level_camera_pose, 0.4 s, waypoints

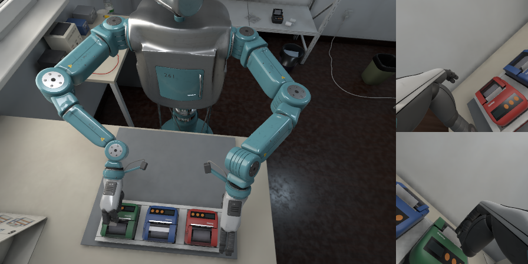R -237 731 110, -4 87 -50, -8 -50 -86, 0, tips 21 44 81, 17 48 125, 6 44 75. L 103 667 93, -2 100 -4, 9 4 100, 96, tips 15 28 113, 21 -122 113, 4 -122 115. Base. Camera 830, 3 85 52, 100 -4 0
R441683277496587450492450414000t500500500i500500500m500500500 L526667273498600496509504600096t500500500i500500500m500500500 B500500500

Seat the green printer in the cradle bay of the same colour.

R441683278 Lm500499500
